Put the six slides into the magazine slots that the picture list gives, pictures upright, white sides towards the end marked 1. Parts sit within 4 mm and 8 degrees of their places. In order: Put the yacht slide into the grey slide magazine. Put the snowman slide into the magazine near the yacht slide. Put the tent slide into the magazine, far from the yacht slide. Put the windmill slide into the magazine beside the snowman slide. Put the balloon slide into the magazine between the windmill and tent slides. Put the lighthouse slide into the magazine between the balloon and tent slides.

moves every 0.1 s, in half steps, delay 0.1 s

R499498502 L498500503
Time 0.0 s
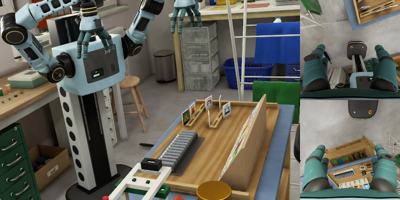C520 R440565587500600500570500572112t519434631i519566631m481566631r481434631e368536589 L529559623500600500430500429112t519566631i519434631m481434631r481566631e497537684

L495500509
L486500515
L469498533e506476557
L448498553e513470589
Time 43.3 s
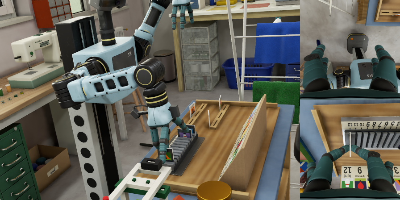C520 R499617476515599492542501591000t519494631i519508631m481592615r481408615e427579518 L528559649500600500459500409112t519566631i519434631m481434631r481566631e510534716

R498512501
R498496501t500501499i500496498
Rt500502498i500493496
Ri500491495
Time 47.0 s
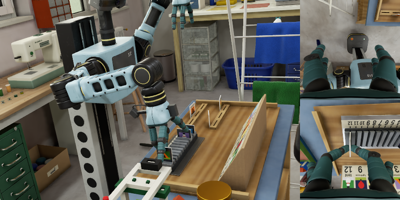C520 R499616476516598491544501590000t519493630i519507630m481592615r481408615e425580518 L528559649500600500459500409112t519566631i519434631m481434631r481566631e510534716

R500510503
R500512503
R500512503
R500512503
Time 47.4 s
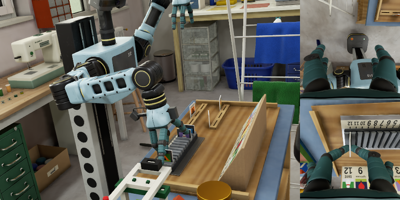C520 R499618476516598491544501590000t519493630i519507630m481592615r481408615e424580517 L528559649500600500459500409112t519566631i519434631m481434631r481566631e510534716

R500510503
hold
hold
hold
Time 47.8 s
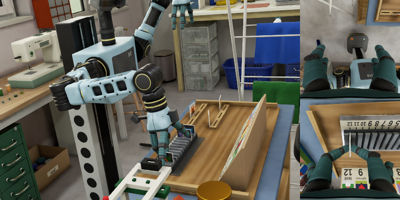C520 R499620476516598491544501590000t519493630i519507630m481592615r481408615e424581517 L528559649500600500459500409112t519566631i519434631m481434631r481566631e510534716

Rt500493501i500506500
Rt500486501i500506499
hold
Ri500505500
Rt500501500i500502501
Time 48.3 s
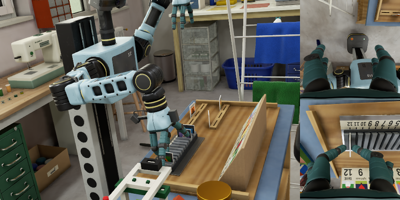C520 R499620476516598491544501590014t519482631i519512629m481592615r481408615e424581517 L528559649500600500459500409112t519566631i519434631m481434631r481566631e510534716

Rt500505500
Rt500505500i500500501
hold
Rt500502500
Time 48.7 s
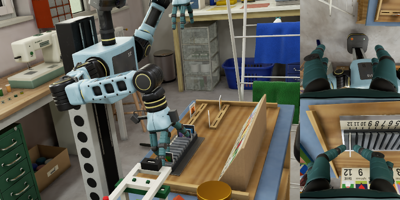C520 R499620476516598491544501590014t519484631i519514630m481592615r481408615e424581517 L528559649500600500459500409112t519566631i519434631m481434631r481566631e510534716

hold
hold
R498490501
R498482501
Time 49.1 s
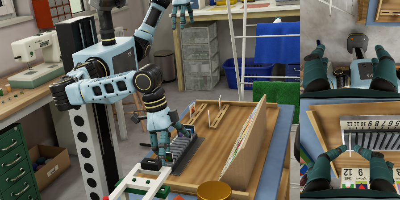C520 R499620476516598491544501590012t519486631i519514631m481592615r481408615e424581517 L528559649500600500459500409112t519566631i519434631m481434631r481566631e510534716

R498470504
R501464507
R505466522
R512476542
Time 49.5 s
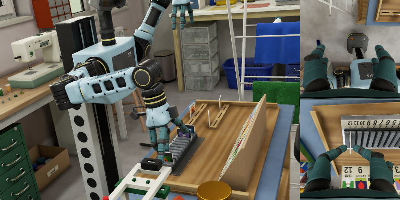C520 R499616476516598491544501590012t519486631i519514631m481592615r481408615e425580518 L528559648500600500459500409112t519566631i519434631m481434631r481566631e510534716

R522488577501500502500
R534494607
R541496632501502502500
R544498645501502502500e517488502
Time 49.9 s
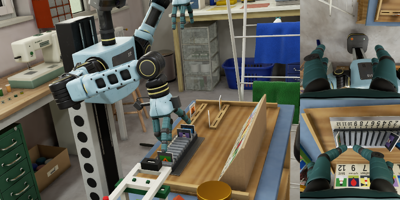C520 R502613487516598491544501590012t519486631i519514631m481592615r481408615e424580518 L528559648500600500459500409112t519566631i519434631m481434631r481566631e510534716

R547500651503502503500
R546500654504502502500
R548500655
R548500655504502502500
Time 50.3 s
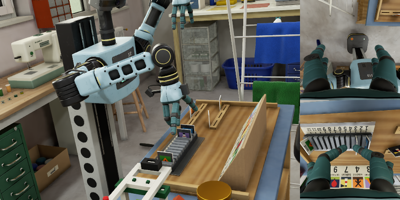C520 R510613511514599491545502589012t519486631i519514631m481592615r481408615e428578518 L528559649500600500459500409112t519566631i519434631m481434631r481566631e510534716

R548500655
R546500654e579474520
R546500654504500502500
R545500649
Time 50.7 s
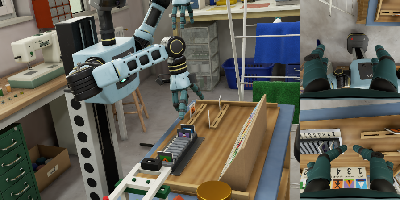C520 R519613537513599491546502589012t519486631i519514631m481592615r481408615e440575520 L528559649500600500459500409112t519566631i519434631m481434631r481566631e510534716

R541504635504502502500
R534508614
R524510579
R514510548
